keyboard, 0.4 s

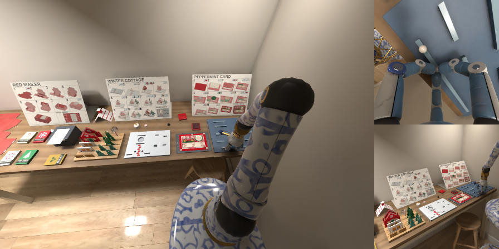R 274 709 423, 0 100 6, 82 -3 57, 6, tips 0 -11 133, 11 6 133, -9 5 133. Base. Head -5 49. Camera 726, 0 76 65, 100 0 0

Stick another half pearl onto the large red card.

> a2 r8 w1 x6 index 2 0 2
